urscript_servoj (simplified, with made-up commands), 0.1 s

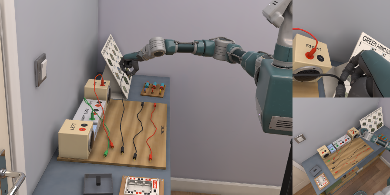R joints 85 66 -84 90 44 -61 60, 660 -416 171, 24 -12 -96, 87 -41 27, 1, tips 18 35 106, 18 58 108, 7 45 63, -10 43 56, -22 41 50. Torso joints 652. Base. Camera 379 1306 776, 9 -92 -38, -99 -13 6
servoj([1.4901, 1.1601, -1.4589, 1.5782, 0.7665, -1.0624, 1.0531])
rq_move(252)
set_thumb([0.018, 0.035, 0.106])
set_index([0.018, 0.058, 0.108])
set_middle([0.007, 0.045, 0.063])
set_ring([-0.010, 0.043, 0.056])
set_little([-0.022, 0.041, 0.050])
set_torso([0.652])
set_base([0.000, 0.000, 0.0000])

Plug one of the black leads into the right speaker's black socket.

servoj([1.4885, 1.1270, -1.4118, 1.4942, 0.8170, -1.0341, 1.1310])
rq_move(255)
set_thumb([0.018, 0.041, 0.103])
set_index([0.019, 0.052, 0.105])
set_middle([0.007, 0.044, 0.063])
set_little([-0.021, 0.041, 0.051])
set_base([0.000, 0.000, -0.0001])
